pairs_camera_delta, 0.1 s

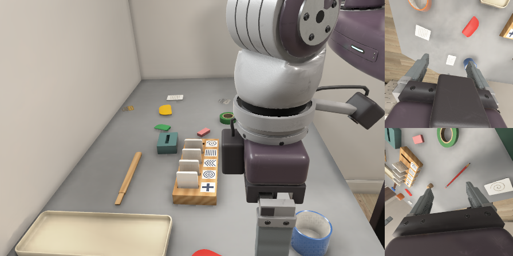R 235 -137 906, -19 98 10, 62 4 78, 80. L 81 106 318, 7 87 50, 10 -50 86, 94. Base. Camera 484, -6 -87 -49

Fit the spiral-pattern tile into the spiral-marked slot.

R: position x=+49 y=-11 z=+27 rotation rx=-0.4 ry=+25.7 rz=-0.5 | L: position x=+0 y=+0 z=+0 rotation rx=-0.1 ry=+0.0 rz=+0.0 | base forward=+0 left=+0 turn_left=+0.0
